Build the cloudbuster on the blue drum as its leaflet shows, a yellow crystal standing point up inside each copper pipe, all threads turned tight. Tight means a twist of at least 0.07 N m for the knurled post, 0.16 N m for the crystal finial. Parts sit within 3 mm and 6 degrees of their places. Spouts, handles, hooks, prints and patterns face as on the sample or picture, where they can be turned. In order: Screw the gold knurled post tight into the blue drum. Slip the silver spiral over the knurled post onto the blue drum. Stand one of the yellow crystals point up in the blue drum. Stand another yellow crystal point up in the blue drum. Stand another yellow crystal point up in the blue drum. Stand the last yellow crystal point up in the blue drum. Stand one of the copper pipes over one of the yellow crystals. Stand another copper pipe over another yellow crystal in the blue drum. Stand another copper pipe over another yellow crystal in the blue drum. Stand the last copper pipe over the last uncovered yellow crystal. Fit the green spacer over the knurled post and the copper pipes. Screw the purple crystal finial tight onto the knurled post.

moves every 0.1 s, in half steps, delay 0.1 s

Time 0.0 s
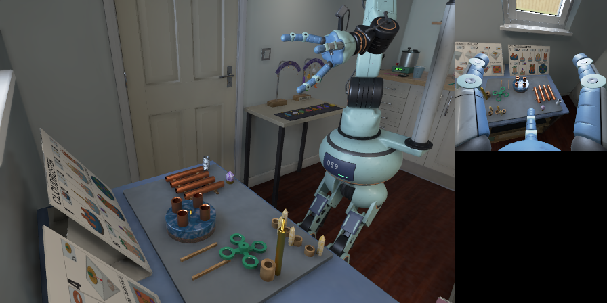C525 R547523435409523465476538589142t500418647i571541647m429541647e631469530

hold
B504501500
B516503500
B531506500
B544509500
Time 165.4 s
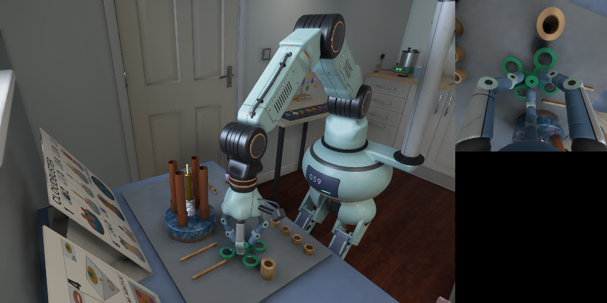C525 R511619375503600494406501466030t500477646i519512646m481511646e556508434

hold
Rt500505500
Rt500505500i501500500m503499501
Rt500499500
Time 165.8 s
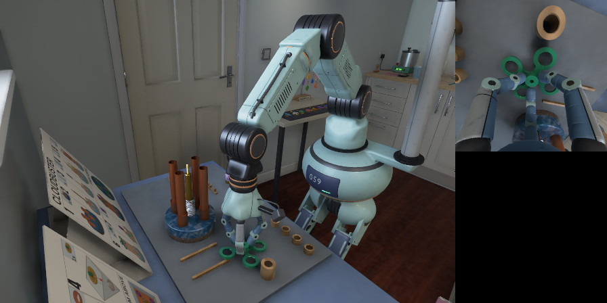C525 R511619375503600494406501466023t500481647i518511647m483509645e556508434

Rt500499500m502500501
Rm502499501
Rm502499501
Rm502499501
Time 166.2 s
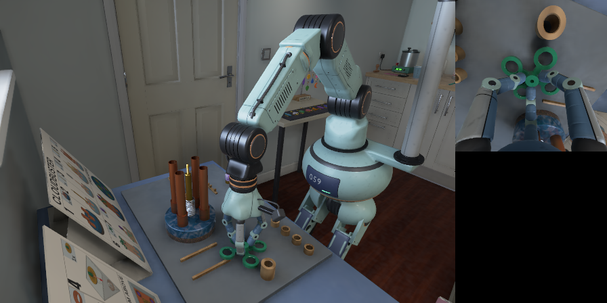C525 R511619375503600494406501466022t500481647i520511647m487507645e556508434

Rm502499501
Rt500502499i498499499m500501500
Rt500506497i493496497m504498498
Rt500510496i488493495m509496495
Rt500511496i486492494m511494494
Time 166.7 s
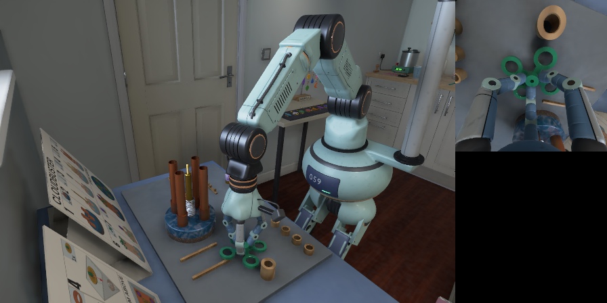C525 R511619375503600494406501466018t500482646i519511646m489505645e556508434

Rt500510496
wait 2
R500482500
R496456502500504500500
R486424508499510502500
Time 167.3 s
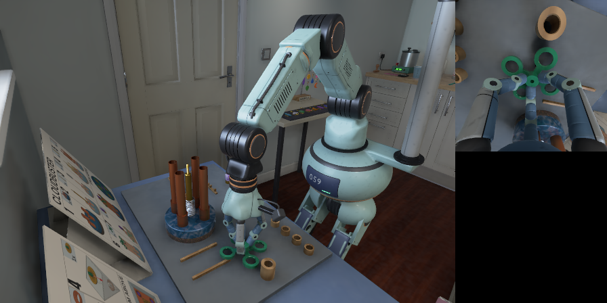C525 R511618375504600494406501466016t500484646i518511646m490505644e556508435

R478404515499516502500t500505498i492494496m507498497
R473394519498520499500
R473392519498520499500
R472390521498524499500t500507497i491494495m508497496
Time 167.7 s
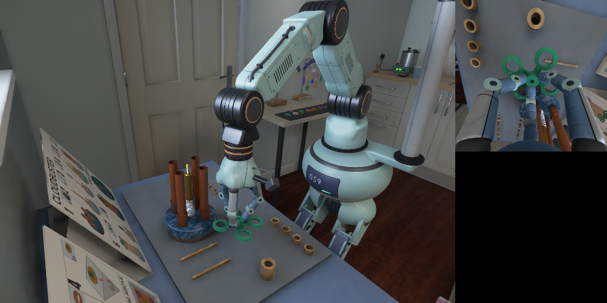C525 R506599377502600492403500476017t500483646i518511646m490505645e559500441

R469392522500526500500t500508496i490493494m509496495
R460402526502530497500t500509496i488492494m510495495
R447410532503536495500m511495494
R431436544506540494500t500509496i487492494
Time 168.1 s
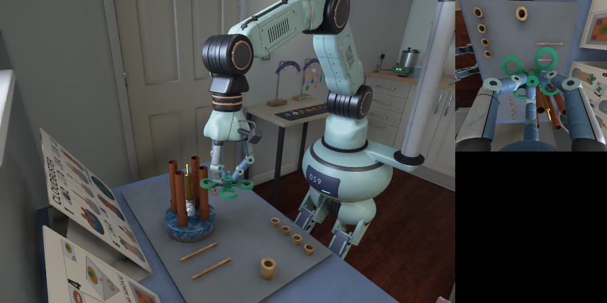C525 R499575382501600492400501496017t500484646i518511646m490505645e560495447

R420462551509542492500
R417496552509538492500
R425518547507530495500
R454530529504518498500
